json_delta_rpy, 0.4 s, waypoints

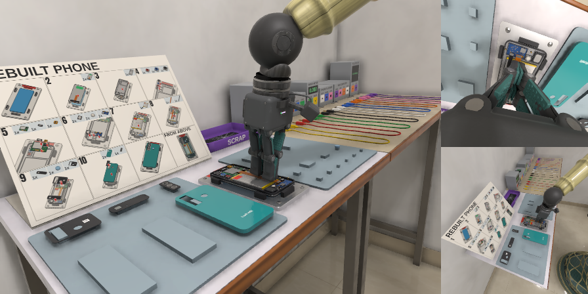R 695 -129 922, 14 0 -99, 3 100 0, 0. Camera 370 319 1140, 67 -69 -29, -73 -68 -7

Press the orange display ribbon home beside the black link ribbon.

{"arm": {"position": {"x": -0.1, "y": 3.1, "z": -1.1}, "rotation": {"roll": -0.1, "pitch": 0.1, "yaw": 0.0}}}
